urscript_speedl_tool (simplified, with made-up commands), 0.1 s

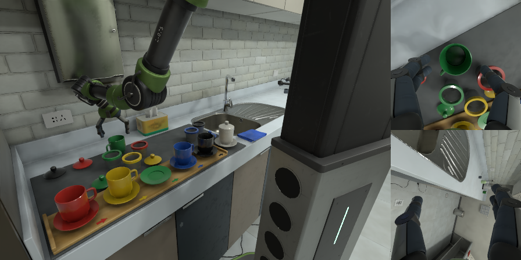R 509 229 1047, 17 52 83, 11 -85 51, 126, tips 0 -75 146, 12 74 147, -12 74 147. L -381 359 828, -5 98 20, 98 1 21, 94, tips 0 56 145, 12 -55 147, -12 -54 147. Base. Camera 482, 0 39 92, 100 1 0

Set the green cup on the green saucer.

right: speedl(in_tool([0.000, 0.000, 0.000, 0.00, 0.00, 0.00]), a=5)
right: rq_move(0)
right: set_thumb([0.000, 0.000, 0.000])
right: set_index([0.000, 0.000, 0.000])
right: set_middle([0.000, 0.000, 0.000])
left: speedl(in_tool([0.000, 0.000, 0.000, 0.00, 0.00, 0.00]), a=5)
left: rq_move(64)
left: set_thumb([0.000, 0.000, 0.000])
left: set_index([0.000, 0.000, 0.000])
left: set_middle([0.000, 0.000, 0.000])
set_base([0.000, 0.000, 0.00])
